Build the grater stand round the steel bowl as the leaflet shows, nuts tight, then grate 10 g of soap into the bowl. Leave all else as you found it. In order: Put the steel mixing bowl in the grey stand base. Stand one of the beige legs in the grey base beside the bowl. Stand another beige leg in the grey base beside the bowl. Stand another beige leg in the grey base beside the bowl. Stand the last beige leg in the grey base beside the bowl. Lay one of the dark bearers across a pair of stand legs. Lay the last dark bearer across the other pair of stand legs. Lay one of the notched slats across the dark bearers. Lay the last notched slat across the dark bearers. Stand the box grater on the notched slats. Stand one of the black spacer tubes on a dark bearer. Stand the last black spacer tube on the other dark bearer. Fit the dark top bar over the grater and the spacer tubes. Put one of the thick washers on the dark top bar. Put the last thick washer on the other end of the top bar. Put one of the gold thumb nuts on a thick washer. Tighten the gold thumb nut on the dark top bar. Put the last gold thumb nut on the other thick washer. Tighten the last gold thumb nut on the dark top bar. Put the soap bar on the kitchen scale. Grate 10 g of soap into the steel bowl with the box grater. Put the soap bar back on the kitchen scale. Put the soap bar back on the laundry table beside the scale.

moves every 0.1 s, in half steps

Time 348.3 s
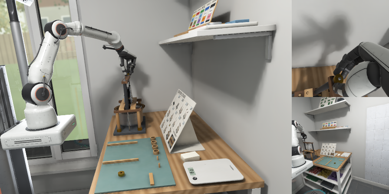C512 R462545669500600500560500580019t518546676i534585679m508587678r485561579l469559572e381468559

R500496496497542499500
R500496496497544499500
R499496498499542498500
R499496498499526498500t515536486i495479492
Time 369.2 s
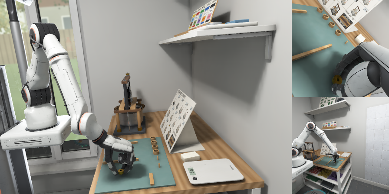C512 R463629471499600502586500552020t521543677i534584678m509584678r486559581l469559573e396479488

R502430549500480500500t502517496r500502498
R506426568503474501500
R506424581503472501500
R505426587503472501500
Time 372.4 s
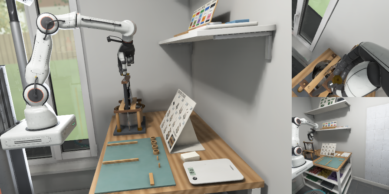C512 R463537601497600498474501596020t522543677i534584678m509584678r486561579l469559572e381462537

hold
R498498497
hold
hold
R497498495
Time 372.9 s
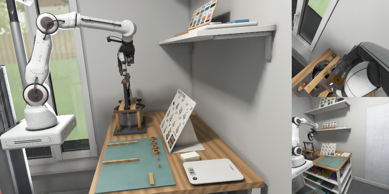C512 R463537600498600499473501596020t522543677i534584678m509584678r486561579l469559572e381462537

R496498493
R497496495
hold
hold
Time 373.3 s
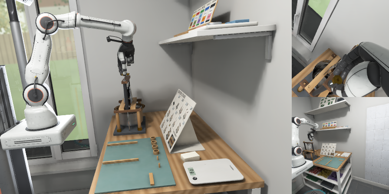C512 R463537600498600499474501596020t522543677i534584678m509584678r486561579l469559572e381462537

R498504497
R498510497
R498512497
R497510499
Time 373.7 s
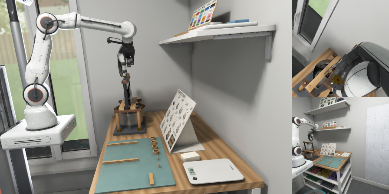C512 R463539600498600499473501596020t522543677i534584678m509584678r486561579l469559572e381462537

R498504501
R498500501
R496498500
R494498497
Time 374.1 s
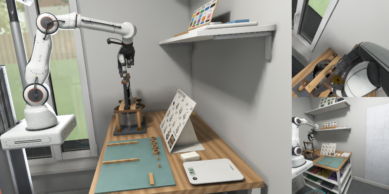C512 R463540600498600498473501596020t522542677i534584678m509584678r486561579l469559572e381462537

R494498494
R496498493
R499498494
R502498495
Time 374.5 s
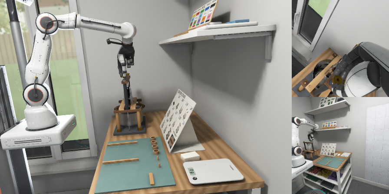C512 R463540600498600499473501596020t521542677i534584678m509584678r486561579l469559572e381462537

R503498496
R502500499
R499504498
R496508497
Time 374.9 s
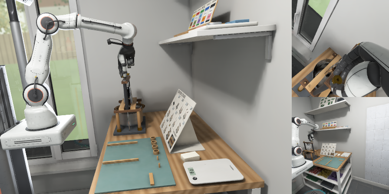C512 R463541600497600499473501596020t522542677i534584678m509584678r486561579l469559572e381462537

hold
R496500497
hold
hold
R496502497
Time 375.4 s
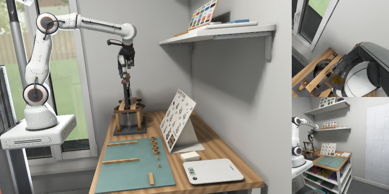C512 R463541600498600499473501596020t522542677i534584678m509584678r486561579l469559572e381462537

R496506497
R496508497
R496508497
hold
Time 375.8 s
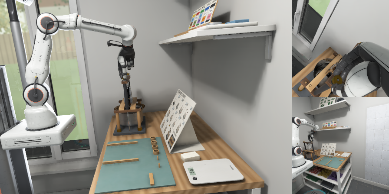C512 R463543600498600499473501596020t521542677i533584678m509584678r486561579l469559572e381462537

R496500497
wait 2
Rt502509498i499495498m500496498
Rt500501500i500499500m500499500
Rt500499500i500501500m500501500
Rt500499500i500502500m500502500
Rt500499500i500502500m500502500
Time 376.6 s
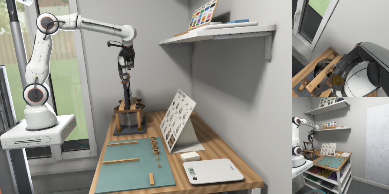C512 R462543600498600499473501596024t521540678i534585678m509586678r486561579l469559572e381462537

R498500497t500498500i500503500m500503500
Rt501494499i500509500m500509500r500500504l501498504
Rt501497499i500508500m500507500r500498505l500498504
Rt500500499i500505500r500497510l501498508
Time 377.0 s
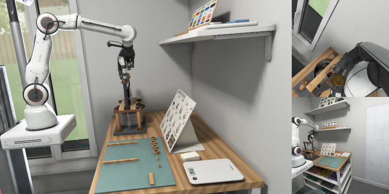C512 R462543600498600499473501596037t522536677i534594678m509594678r486559584l469557576e381462537

Rt500503500l501498506
Rr500500505l500500504
R496500497501500497500r500500503l500500502
R496504497r500500503l500500503
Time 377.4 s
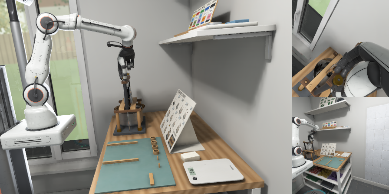C512 R462544600499600499473501596034t522539677i534594678m509594678r486558592l469556582e381462537

R496504497500500496500
R496502497r500500502
Rl501499501
R498498497502500499500
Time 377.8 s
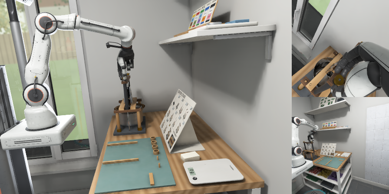C512 R462544600500600499473501596034t522539677i534594678m509594678r486557594l470555585e380462537

Rl501500500
hold
R497498502
R496496509
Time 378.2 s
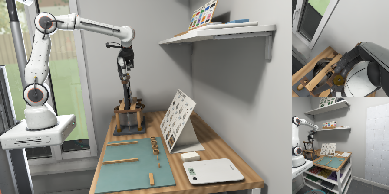C512 R462544600500600499473501596034t522539677i534594678m509594678r486557594l470556584e379462536

R486494512
R468496513
R461496520t500504499
R467498535t501507499
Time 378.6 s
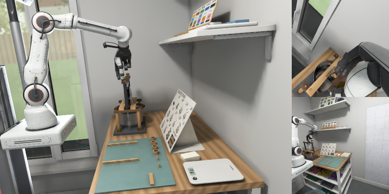C512 R457544604501600499474501596041t522532678i534594678m509594678r486557594l470556584e376461536

R489498543t500510498
R514500542t498511498
R535500526502498499500t495508498
R547500506t493503499
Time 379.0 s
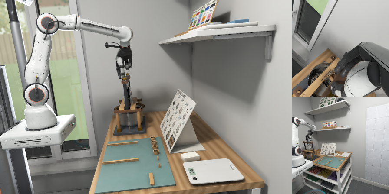C512 R460544612500600499473501596027t524546675i534594678m509594678r486557594l470556584e380462539

R542500481t493498500
R528500459t495495501
R507500450t497492502
R482502455t501490502
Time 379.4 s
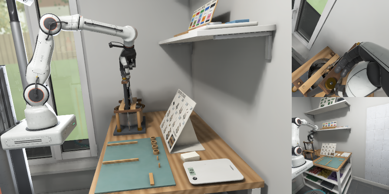C512 R465544604501600500473501596029t514544675i534594678m509594678r486557594l470556584e383463539

R463500470t504490502
R450498489t508494502
R455498514t509500501
R467500535t508505500
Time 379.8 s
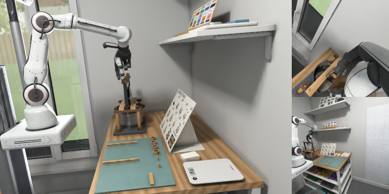C512 R457544604501600499473501596044t522529678i534594678m509594678r486557594l470556584e376461536

R489500543t505509499
R514500541t501511498
R535500526t497510498
R547500506t492506499
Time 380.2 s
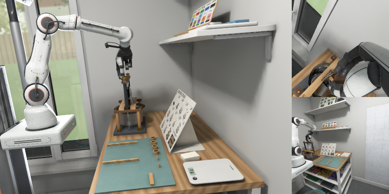C512 R460544612500600499473501596028t529545675i534594678m509594678r486557594l470556584e380462539

R544500480t490500500
R530502460t491495501
R507502450t495491502
R483502452t499488503
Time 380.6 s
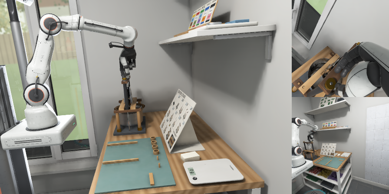C512 R465544605501600499473501596028t514545675i534594678m509594678r486557594l470556584e383463539

R464500468t503488503
R451500491t508493502
R455500514t509499500
R467498535t508504499
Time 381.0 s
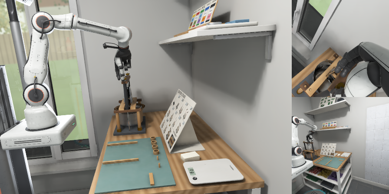C512 R457545604501600499473501596045t521528678i534594678m509594678r486557594l470556584e376461536

R489498543t505509499
R514500541t501511499
R533500527t496511498
R547500506t492507499
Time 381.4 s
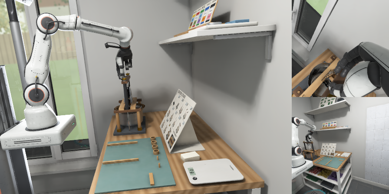C512 R460544612500600499473501596029t529544676i534594678m509594678r486557594l470556584e380462539

R544502480t490501500
R530502460t491495501
R507502450t494491501
R483502452t499488502
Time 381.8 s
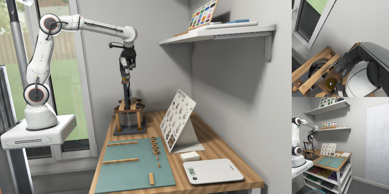C512 R465545605501600500473501596028t514545675i534594678m509594678r486557594l470556584e383463539

R476500461t503488502
R483496470t507493502
R495496482t507498501
R500496491t504501500
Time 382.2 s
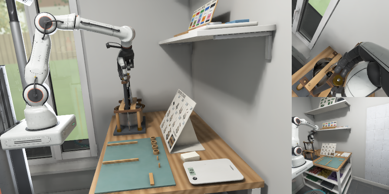C512 R462544600501600500473500596038t520535677i534594678m509594678r486557594l470556584e379462536

Rt502503500
Rt500504500
hold
R498500501
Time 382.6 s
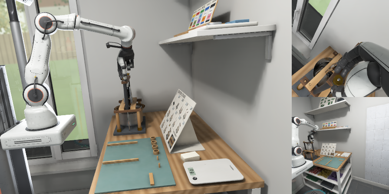C512 R462544600500600499473501596034t521539677i534594678m509594678r486557594l470556584e380462536

R496500509
R484500513
R466500512
R460500518t501504499
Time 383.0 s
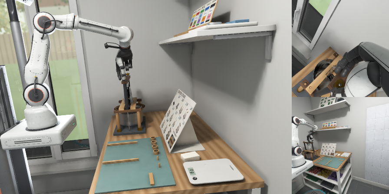C512 R460545602501600499473501596040t519533678i534594678m509594678r486557594l470556584e378461536

R468498534t503507499
R488498544501500502500t502510498
R514498542t499511498
R535500526t495509498
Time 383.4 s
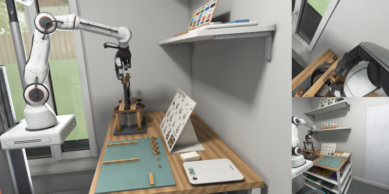C512 R458544611500600499473501596030t527543676i534594678m509594678r486557594l470556584e378462538

R546500504t493503499
R542502481t493498500
R529500461t495494501
R506500453t497491502
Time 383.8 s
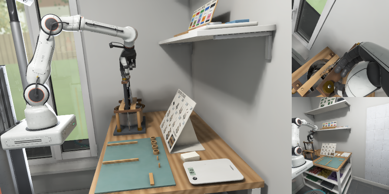C512 R465545607500600499473501596025t518548674i534594678m509594678r486557594l470556584e384464540

R483500452t500489502
R473500460t504490502
R483496470t508494502
R495496482t508498501
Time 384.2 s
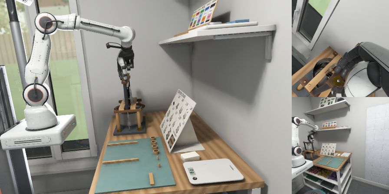C512 R462544600500600500473500596038t520535677i534594678m509594678r486557594l470556584e380462537

Rt503501500
R500498496t501503500
Rt499503500
hold
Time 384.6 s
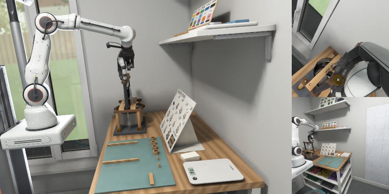C512 R462544599500600499473501596035t522538677i534594678m509594678r486557594l470556584e380462536

R497500502
R494502510
R484502513
R467500511
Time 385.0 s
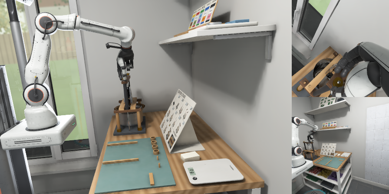C512 R461545602500600499473501596039t520534678i534594678m509594678r486557594l470556584e379462537

R460498518t501504499
R468498534t502507499
R489498545t501510498
R514500542t499512498
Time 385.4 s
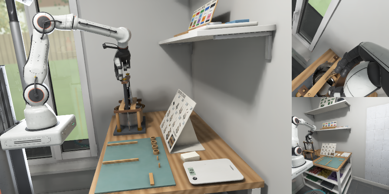C512 R456545609500600499473501596038t528535677i534594678m509594678r486557594l470556584e377461537

R533500527t495512498
R548498508t490507498
R545500482t491500499
R530502460t494495501
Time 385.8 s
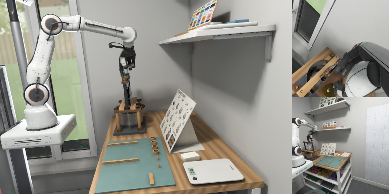C512 R465545609500600499473501596025t519548674i534594678m509594678r486557594l470556584e384464540

R503500452t497493502
R480498456t500492502
R475498464t505491502
R484494472t509494502
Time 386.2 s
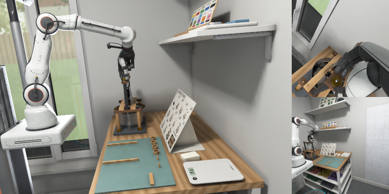C512 R463545601500600500473500596035t516538677i534594678m509594678r486557594l470556584e381462537

R495494482t509498501
Rt504500500
R498498497t501502500
hold
hold
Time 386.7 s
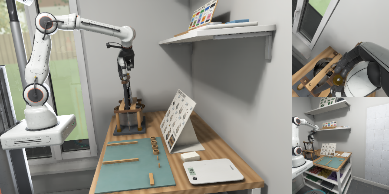C512 R462545600500600499473501596035t522538677i534594678m509594678r486557594l470556584e380462537

R500500496500486500500
R499500494500472500500
R500500496500456500500
R499498498500448500500
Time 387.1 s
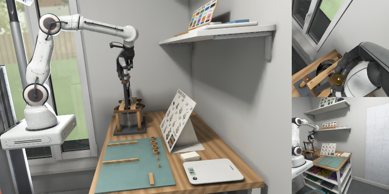C512 R463545599501600500455501589034t522538677i534594678m509594678r486557594l470556584e385464538

R500500500499466503500
R499500498499488503500
hold
Rt499504500i500497500m500496500
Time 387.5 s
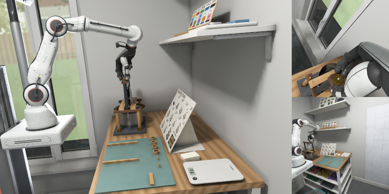C512 R463545599500600500441500581034t522538677i534594678m509594678r486557594l470556584e390466541

Rt499507500i500495500m500494500
Ri500494500m500494500
Rt500506500i500494500m500494500
Rt500501500i500494500m500499500
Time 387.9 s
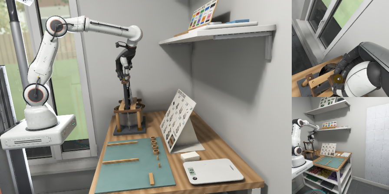C512 R463545599500600499442500581023t521544677i534588678m509589679r486557594l470556584e390466541

Rt500503499i500499500m500498499
Rt501516495i499494497m500492496r500500498l500500499
Rt503526491i498489495m499487494r500500496l500500496
Rt503527491i498488496m499486494r500500496l501500496
